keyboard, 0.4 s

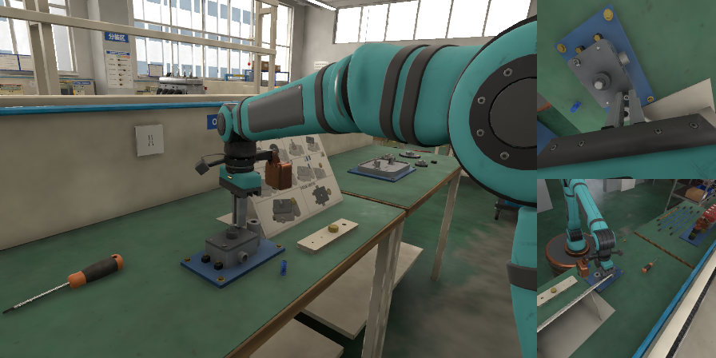R -57 310 705, 0 100 0, -57 0 82, 10. Camera 390, 1 28 96, 100 -4 0

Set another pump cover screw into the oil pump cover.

> f8 x10
